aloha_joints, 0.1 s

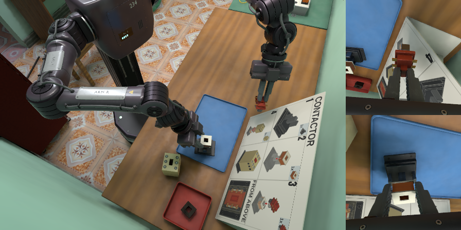R joints 99 39 -98 86 -62 5 103, 629 -125 80, 33 30 -89, -60 80 5, 37. L joints 109 20 -104 52 -67 27 77, 704 105 176, 28 -37 -88, 80 60 1, 9. Torso joints 604. Base. Camera 803 -362 775, -40 30 -87, 70 71 -8
[1.899, 0.356, -1.807, 0.914, -1.165, 0.464, 1.339, 0.08, 1.730, 0.679, -1.705, 1.494, -1.079, 0.080, 1.790, 0.34, 0.604, 0.000, 0.000, 0.000]

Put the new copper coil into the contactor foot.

[1.900, 0.358, -1.805, 0.918, -1.165, 0.463, 1.339, 0.00, 1.705, 0.681, -1.709, 1.495, -1.055, 0.061, 1.784, 0.00, 0.604, 0.000, 0.000, 0.000]
